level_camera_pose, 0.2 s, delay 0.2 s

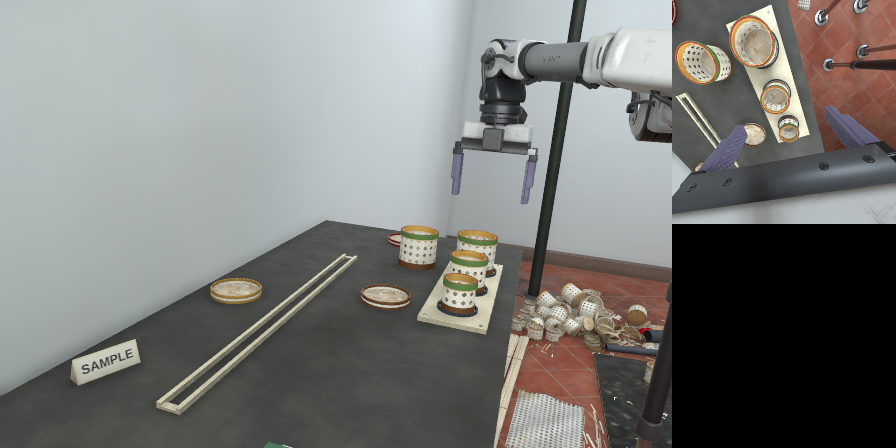R 282 161 904, 0 100 0, 89 0 -45, 109. Base. Camera 357, 1 25 97, 100 -5 0
R571540476500600500589500455109 B500500500

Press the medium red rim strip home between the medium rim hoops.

done
